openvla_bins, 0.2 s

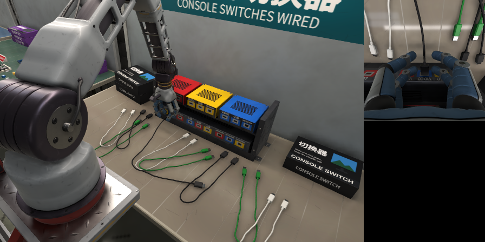R -72 -28 1050, 0 80 60, -82 -35 46, 30, tips 19 -23 146, 18 23 146, -18 23 146, -18 -23 146. Base. Camera 1481, 2 -80 -59

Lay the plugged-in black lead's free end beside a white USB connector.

122 125 106 128 132 131 61 128 128 128 128 128 128 128 128 128 128 128 128 128 128 128
